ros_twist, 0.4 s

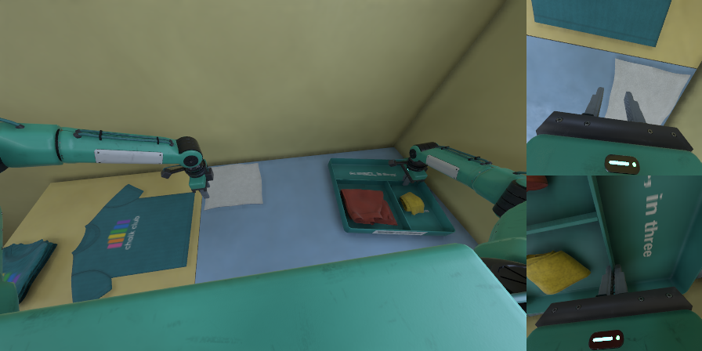R 529 -765 32, -4 -24 -97, 99 -17 0, 4. L 530 156 152, 0 0 -100, 100 0 0, 40. Base. Head -8 52. Camera 130 -13 727, 61 -8 -79, -14 -99 0

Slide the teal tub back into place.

right_twist: {linear: {x: 0.026, y: -0.002, z: 0.000}, angular: {x: -0.01, y: -0.02, z: 0.09}}
right_gripper: {position: 0.000}
left_twist: {linear: {x: 0.000, y: 0.000, z: 0.000}, angular: {x: 0.00, y: 0.00, z: 0.00}}
left_gripper: {position: 0.040}
cmd_vel: {linear: {x: 0.000, y: 0.000}, angular: {z: 0.000}}
head: {pan: 0.00, tilt: 0.00}
